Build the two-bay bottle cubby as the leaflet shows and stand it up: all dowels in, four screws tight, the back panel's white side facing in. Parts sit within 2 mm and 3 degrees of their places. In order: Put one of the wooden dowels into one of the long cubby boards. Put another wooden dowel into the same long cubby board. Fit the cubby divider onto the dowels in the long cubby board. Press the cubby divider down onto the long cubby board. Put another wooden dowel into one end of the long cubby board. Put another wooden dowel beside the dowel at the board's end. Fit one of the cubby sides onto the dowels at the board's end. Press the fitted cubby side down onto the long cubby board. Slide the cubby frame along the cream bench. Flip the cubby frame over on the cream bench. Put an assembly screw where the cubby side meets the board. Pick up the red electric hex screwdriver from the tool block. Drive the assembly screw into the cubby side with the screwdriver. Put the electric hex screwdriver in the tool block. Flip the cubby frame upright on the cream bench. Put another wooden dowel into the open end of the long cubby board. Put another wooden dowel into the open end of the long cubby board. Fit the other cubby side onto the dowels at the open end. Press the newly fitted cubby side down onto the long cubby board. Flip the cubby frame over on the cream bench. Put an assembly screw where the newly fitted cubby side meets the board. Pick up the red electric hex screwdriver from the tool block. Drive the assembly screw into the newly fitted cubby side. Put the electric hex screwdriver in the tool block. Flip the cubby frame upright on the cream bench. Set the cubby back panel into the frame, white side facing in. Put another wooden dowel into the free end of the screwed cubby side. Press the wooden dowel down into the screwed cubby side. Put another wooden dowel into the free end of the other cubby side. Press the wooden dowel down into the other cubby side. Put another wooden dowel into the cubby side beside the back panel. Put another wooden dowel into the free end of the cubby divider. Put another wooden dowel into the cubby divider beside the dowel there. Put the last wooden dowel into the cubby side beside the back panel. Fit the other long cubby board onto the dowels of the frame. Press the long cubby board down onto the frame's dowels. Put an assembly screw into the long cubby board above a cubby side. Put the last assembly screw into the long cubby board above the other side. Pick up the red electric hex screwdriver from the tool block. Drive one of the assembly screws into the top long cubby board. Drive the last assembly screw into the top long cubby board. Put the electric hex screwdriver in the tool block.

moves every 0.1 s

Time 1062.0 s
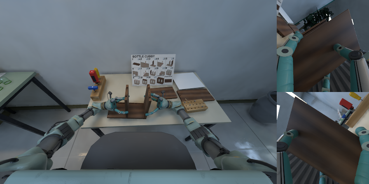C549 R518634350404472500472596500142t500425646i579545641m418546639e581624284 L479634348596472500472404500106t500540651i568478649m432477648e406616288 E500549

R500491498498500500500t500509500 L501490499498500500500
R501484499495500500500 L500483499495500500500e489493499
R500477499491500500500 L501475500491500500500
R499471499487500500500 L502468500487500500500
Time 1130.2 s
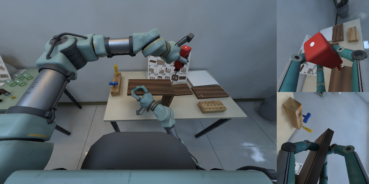C549 R494609353430500571500400499010t500481632i503508632m491508631e559640253 L556559366574546548551507414031t500537646i508485642m493486641e443535329 E500549

Rt500524481i478479470m523484473 L500502499
L500502498
L499502498
hold
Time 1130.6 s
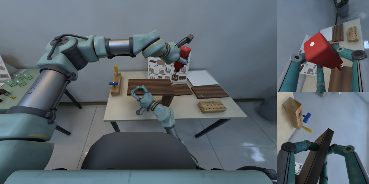C549 R494609353430499571500400499010t500481632i503508632m491508631e559640253 L556560366575546548551508414031t500537646i509485643m493486641e443536329 E500549

L499502498
Ri478479471 L499503499
L500504499
L500505499
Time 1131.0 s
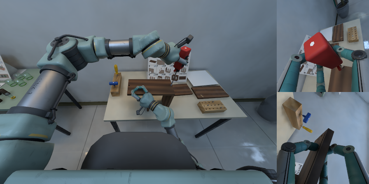C549 R494609353430499571500400499010t500481632i503508632m491508631e559640253 L556560366575546548551508414031t500537646i509485643m493486641e442537329 E500549

L500506499
L500506499
Rt500524480i479478472
L499505499
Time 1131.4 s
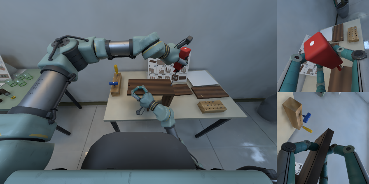C549 R494609353430499571500400499010t500481632i503508632m492508631e559640253 L556561366575546548551508414031t500537646i509485643m493486641e443537329 E500549

L499505499499500501500
hold
L499505499
L500506498
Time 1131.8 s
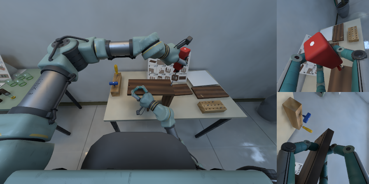C549 R494609353430499571500400499010t500481632i503508632m492508631e559640253 L556561366574546549551508414031t500537646i509485643m493486641e443538329 E500549

hold
L500506498
Rt500524479i480477473
hold
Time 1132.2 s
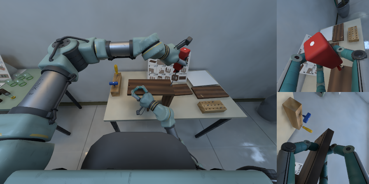C549 R494609353430499571500400499010t500481632i503508632m492508631e559640253 L556562366574546549551507415031t500537646i509485643m493486641e443538329 E500549

L500506499
hold
L500506498
L499506498
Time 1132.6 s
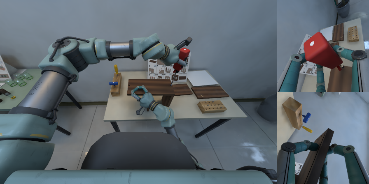C549 R494609353430499571500400499010t500481632i503508632m492508631e559640253 L556562366574546549552507415031t500537646i509485643m493486641e443538329 E500549

L499506498
hold
L500506499
Ri481477474
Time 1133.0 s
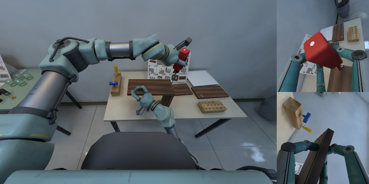C549 R494609353430499571500400499010t500481632i503508632m492508631e559640253 L556562366574546549552507415031t500537646i509485642m493486641e442538329 E500549

hold
L500505498
hold
hold
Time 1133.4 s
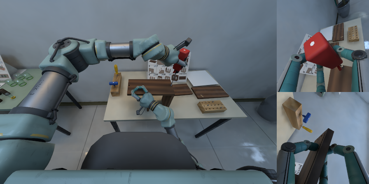C549 R494609353430499571500400499010t500481632i503508632m492508631e559640253 L556563366574546549552507415031t500537646i508485642m493486641e443539329 E500549

hold
Rt500524478i481476475
hold
hold
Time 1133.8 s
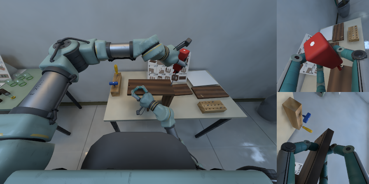C549 R494609353430499571500400499010t500481632i503507632m492508631e559640253 L556563366574546549552507415031t500537646i508485642m492486641e443539329 E500549

hold
L500504498
hold
Rt500525477i482476476 L500504498
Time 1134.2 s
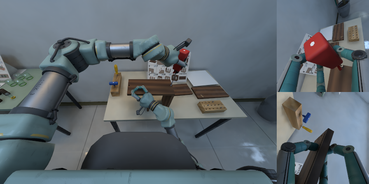C549 R494609353430499571500400499010t500481632i503507632m492508631e559640253 L556563366574546549552507415031t500537646i508485642m492486641e443539329 E500549

L500505498
hold
L499505498
L499505498
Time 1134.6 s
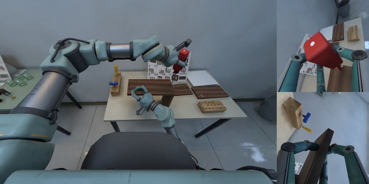C549 R494609353430499571500400499010t500481632i503507632m492508631e559640253 L556564366574546549552507415031t500537646i508485642m492486641e443539329 E500549

L499506498
L500506498
Ri483476477 L500506498
L500506498
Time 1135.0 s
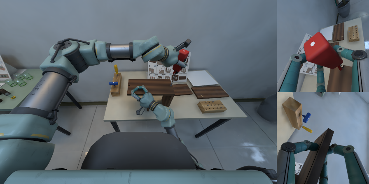C549 R494609353430499571500400499010t500481632i503507632m492508631e559640253 L556564367574546549552507415031t500537646i508485642m492486641e442540330 E500549

L500507498i490533482
hold
L500507498
L500507498
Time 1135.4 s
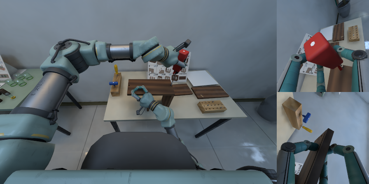C549 R494609353430499571500400499010t500481632i503507632m492508631e559640253 L556564367574546549552507415031t500537646i508485642m492486641e442540330 E500549

L500507498
Rt500525476i484475478 L500508498
hold
Li491532484
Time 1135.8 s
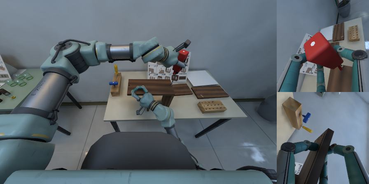C549 R494609353430499571500400499010t500481632i503507632m492508631e559640253 L555564367574546550552507415031t500538646i508485641m492486641e442540330 E500549

L500508497
L500508497
L500508497
hold
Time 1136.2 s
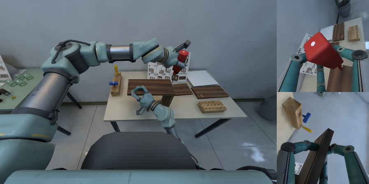C549 R494609353430499571500400499010t500481632i503507632m492508631e559640253 L555565367574545550553507415031t500538646i507485641m492486641e442541330 E500549

Rt500525475i484475479 L499508498
L499508498
L500509498
L500509497
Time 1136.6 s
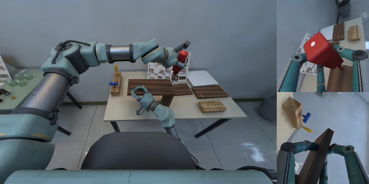C549 R494609353430499571501400499010t500481632i503507632m492508631e559640253 L555565367574545550553507415031t500538646i507485641m491486641e442541330 E500549

hold
Ri485475480 L500509497
Li492532485m502530489
L500509497
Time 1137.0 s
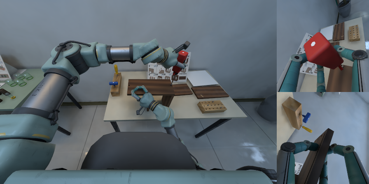C549 R494609353430499571501400499010t500481632i503507632m492508631e559640253 L555566367574545550553507416031t500538646i507485641m491486641e442541330 E500549

L500509497
L500509497i493531486
L500509497
L500509497
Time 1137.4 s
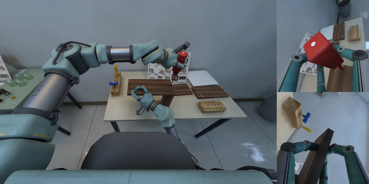C549 R494609353430499571501400499010t500481632i503507632m492508631e559640253 L555566367574545550553507416031t500538646i507485640m491487641e442542330 E500549

L500509497
L501510497
hold
L501510497
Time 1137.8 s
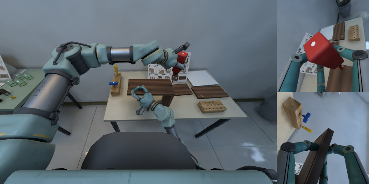C549 R494609353430499571501400499010t500481632i503507632m492508631e560640253 L555567367574545550553507416031t500538646i507486640m491487641e442542330 E500549

Li494531487m503530489
L500510497
hold
L500510496
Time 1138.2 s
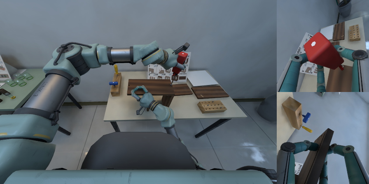C549 R494609353430499571501400499010t500481632i503507632m492508631e559640253 L555567367573545551553507416031t500539646i506486640m491487641e442542330 E500549

Li495531488
L500510497
Rt499525474i486475481 L500510497
hold
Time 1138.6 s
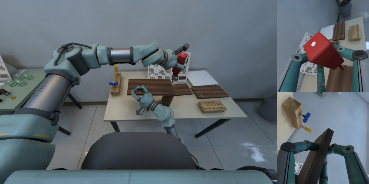C549 R494609353430499571501400499010t500481632i503507632m492508631e559640253 L555567367573545551554507416031t500539646i506486640m490486641e442543330 E500549

L500510497
hold
L501510496i497531489m505531488
L501510496
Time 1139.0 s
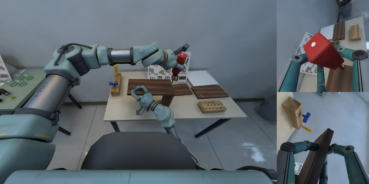C549 R494609353430499571501400499010t500481632i503507632m492508631e559640253 L555568367573545551554507416031t500538646i505486639m490486641e442543330 E500549

L501510496
L501510496
L501510496
L501511496
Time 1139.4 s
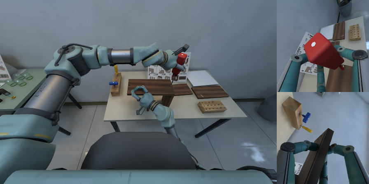C549 R494609353430499571501400499010t500481632i503507632m492508631e560640253 L555568367573545551554507416031t500538646i506486639m490486641e443543330 E500549

hold
Li498531490
hold
hold
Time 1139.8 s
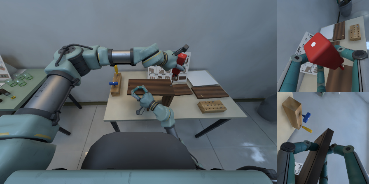C549 R494609354430499571501400499010t500481632i503507632m492508631e560640253 L555569367573545551554507416032t500538646i505485639m490486641e443544330 E500549

hold
Li499531491m507531487
hold
hold
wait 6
